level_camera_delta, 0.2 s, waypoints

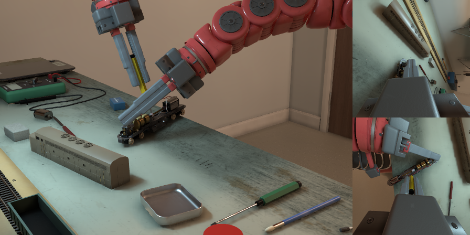R -73 194 801, 29 94 -16, -88 20 -43, 10. L -90 241 711, -77 57 -28, -61 -78 11, 0. Camera 1140, -1 32 95, 100 3 0

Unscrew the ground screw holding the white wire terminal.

R500501500496487502491 L500501500500500500500
